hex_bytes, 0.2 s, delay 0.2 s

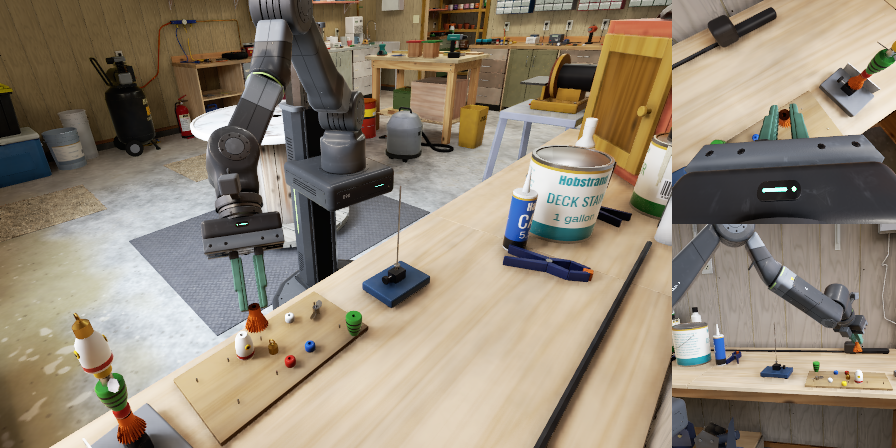R -131 343 415, 17 73 -66, -96 -3 -27, 15. Camera 495, -2 48 88, 100 4 0

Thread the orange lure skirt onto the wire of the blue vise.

8836256988CA80971AE74
